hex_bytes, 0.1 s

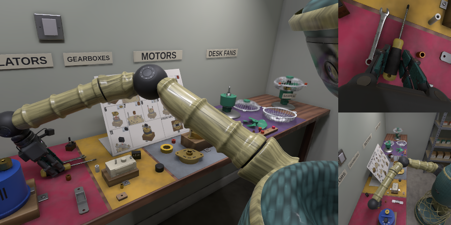R -433 490 663, 35 90 26, 59 0 -81, 33. Camera 518, 1 35 93, 100 -2 0

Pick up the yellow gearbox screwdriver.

8037FC7F9800800800C21
